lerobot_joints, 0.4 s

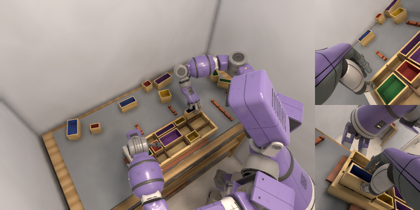R joints 125 52 -104 87 135 -98 -113, 425 -221 124, -10 9 -99, -83 54 13, 28, tips 17 37 125, 26 79 126, 3 81 126, -10 40 66. L joints 130 51 -97 98 95 -54 3, 569 140 185, 0 0 -100, -71 71 0, 20, tips 14 -29 124, 21 -66 126, 4 -62 126, -10 -40 66. Torso joints 391. Base. Camera 299 485 1104, 26 -52 -81, -90 -44 0
{"right_j1.pos": 125.3, "right_j2.pos": 51.5, "right_j3.pos": -104.2, "right_j4.pos": 87.0, "right_j5.pos": 135.5, "right_j6.pos": -97.7, "right_j7.pos": -113.4, "right_grip.pos": 30, "right_thumb_x.pos": 17.4, "right_thumb_y.pos": 36.8, "right_thumb_z.pos": 124.5, "right_index_x.pos": 25.9, "right_index_y.pos": 79.5, "right_index_z.pos": 125.9, "right_middle_x.pos": 3.2, "right_middle_y.pos": 80.8, "right_middle_z.pos": 125.6, "right_ring_x.pos": -9.8, "right_ring_y.pos": 40.3, "right_ring_z.pos": 66.1, "left_j1.pos": 130.3, "left_j2.pos": 50.6, "left_j3.pos": -96.5, "left_j4.pos": 98.3, "left_j5.pos": 95.4, "left_j6.pos": -54.3, "left_j7.pos": 3.0, "left_grip.pos": 21, "left_thumb_x.pos": 14.2, "left_thumb_y.pos": -29.5, "left_thumb_z.pos": 124.2, "left_index_x.pos": 21.2, "left_index_y.pos": -66.0, "left_index_z.pos": 125.5, "left_middle_x.pos": 4.1, "left_middle_y.pos": -62.4, "left_middle_z.pos": 125.6, "left_ring_x.pos": -10.0, "left_ring_y.pos": -40.2, "left_ring_z.pos": 65.7, "t1.pos": 391.1, "forward.pos": 0.0, "left.pos": 0.0, "turn_left.pos": 0.0}

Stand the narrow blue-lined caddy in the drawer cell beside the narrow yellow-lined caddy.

{"right_j1.pos": 124.6, "right_j2.pos": 51.7, "right_j3.pos": -104.2, "right_j4.pos": 86.8, "right_j5.pos": 134.6, "right_j6.pos": -97.3, "right_j7.pos": -114.1, "right_grip.pos": 14, "right_thumb_x.pos": 17.5, "right_thumb_y.pos": 51.9, "right_thumb_z.pos": 119.4, "right_index_x.pos": 25.5, "right_index_y.pos": 72.1, "right_index_z.pos": 125.1, "right_middle_x.pos": 3.5, "right_middle_y.pos": 73.4, "right_middle_z.pos": 123.6, "right_ring_x.pos": -9.8, "right_ring_y.pos": 40.3, "right_ring_z.pos": 66.7, "left_j1.pos": 130.3, "left_j2.pos": 50.6, "left_j3.pos": -96.5, "left_j4.pos": 98.3, "left_j5.pos": 95.4, "left_j6.pos": -54.3, "left_j7.pos": 3.0, "left_grip.pos": 20, "left_thumb_x.pos": 14.3, "left_thumb_y.pos": -29.2, "left_thumb_z.pos": 124.2, "left_index_x.pos": 21.2, "left_index_y.pos": -65.9, "left_index_z.pos": 125.5, "left_middle_x.pos": 4.1, "left_middle_y.pos": -62.4, "left_middle_z.pos": 125.7, "left_ring_x.pos": -10.0, "left_ring_y.pos": -40.2, "left_ring_z.pos": 65.7, "t1.pos": 391.1, "forward.pos": 0.0, "left.pos": 0.1, "turn_left.pos": 0.0}
